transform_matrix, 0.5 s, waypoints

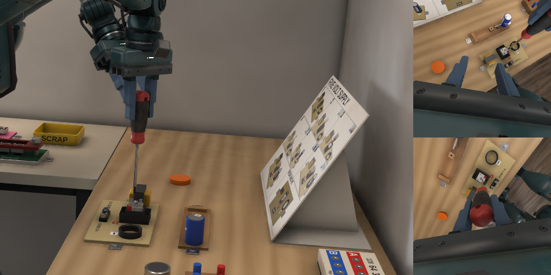R 406 -59 1047, 0 0 -100, -79 -62 0, 32. L 396 105 1049, 46 -46 -76, -71 -70 0, 50. Base. Camera 425 -1329 1346, 8 96 -26, 99 -7 7
right matrix: 0.617 -0.787 -0.002 0.406 -0.787 -0.617 -0.004 -0.059 0.002 0.004 -1.000 1.047; gripper: 0.032
left matrix: 0.537 -0.710 0.455 0.396 -0.542 -0.704 -0.458 0.105 0.646 -0.001 -0.763 1.049; gripper: 0.050
base: 0.000 0.000 0.000

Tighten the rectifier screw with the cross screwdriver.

right matrix: 0.988 -0.156 0.002 0.407 -0.156 -0.988 -0.004 -0.057 0.002 0.004 -1.000 1.049; gripper: 0.020
left matrix: 0.537 -0.710 0.456 0.396 -0.542 -0.705 -0.458 0.105 0.646 -0.001 -0.763 1.049
